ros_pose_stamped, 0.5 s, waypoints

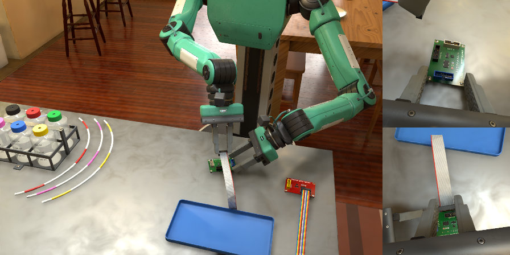R 786 166 104, 41 24 -88, 51 -86 0, 24. L 727 184 17, 43 -70 -57, -86 -52 0, 54. Camera 1515 430 745, -72 -36 -59, -43 90 -2
right_pose: {position: {x: 0.7863, y: 0.1659, z: 0.1039}, orientation: {x: -0.935, y: -0.256, z: -0.236, w: 0.064}}
right_gripper: {position: 0.0239}
left_pose: {position: {x: 0.7270, y: 0.1836, z: 0.0170}, orientation: {x: 0.771, y: -0.436, z: 0.404, w: 0.228}}
left_gripper: {position: 0.0539}

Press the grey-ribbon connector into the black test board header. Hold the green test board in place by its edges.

right_pose: {position: {x: 0.7691, y: 0.1566, z: 0.0491}, orientation: {x: -0.943, y: -0.258, z: -0.203, w: 0.055}}
right_gripper: {position: 0.0004}
left_pose: {position: {x: 0.7266, y: 0.1839, z: 0.0171}, orientation: {x: 0.771, y: -0.435, z: 0.404, w: 0.228}}
left_gripper: {position: 0.0440}
